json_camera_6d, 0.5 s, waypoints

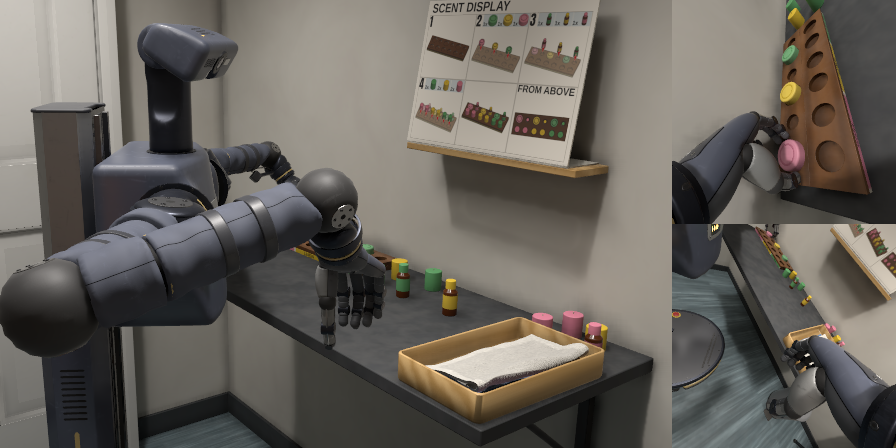R 4 138 991, -2 97 24, 32 -22 92, 62, tips 15 9 125, 21 85 125, 4 85 126, -13 86 122, -27 88 109. L -85 1 2091, 9 91 41, -89 -11 45, 54, tips 15 -12 125, 24 -81 125, 6 -81 125, -10 -39 64, -22 -40 59. Base. Camera 1342, 1 -97 -24
{"right": {"position": [0.004, 0.138, 0.991], "rotation": [-0.949, -0.090, 0.303, 0.316, -0.222, 0.923], "gripper": 0.062, "thumb": [0.015, 0.009, 0.125], "index": [0.021, 0.085, 0.125], "middle": [0.004, 0.085, 0.126], "ring": [-0.013, 0.086, 0.122], "little": [-0.027, 0.088, 0.109]}, "left": {"position": [-0.085, 0.001, 2.091], "rotation": [-0.450, 0.408, -0.795, -0.888, -0.112, 0.445], "gripper": 0.054, "thumb": [0.015, -0.012, 0.125], "index": [0.024, -0.081, 0.125], "middle": [0.006, -0.081, 0.125], "ring": [-0.010, -0.039, 0.064], "little": [-0.022, -0.040, 0.059]}, "base": [0.000, 0.000, 0.000]}

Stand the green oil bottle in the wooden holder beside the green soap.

{"right": {"position": [0.004, 0.139, 0.990], "rotation": [-0.951, -0.088, 0.295, 0.307, -0.223, 0.925], "gripper": 0.061, "thumb": [0.015, 0.010, 0.125], "index": [0.021, 0.086, 0.125], "middle": [0.004, 0.086, 0.126], "ring": [-0.013, 0.086, 0.122], "little": [-0.027, 0.088, 0.109]}, "left": {"position": [-0.085, -0.009, 2.089], "rotation": [-0.448, 0.413, -0.793, -0.889, -0.109, 0.446], "gripper": 0.056, "thumb": [0.015, -0.012, 0.125], "index": [0.024, -0.081, 0.125], "middle": [0.006, -0.081, 0.125], "ring": [-0.010, -0.041, 0.066], "little": [-0.021, -0.039, 0.060]}, "base": [0.000, 0.000, 0.000]}
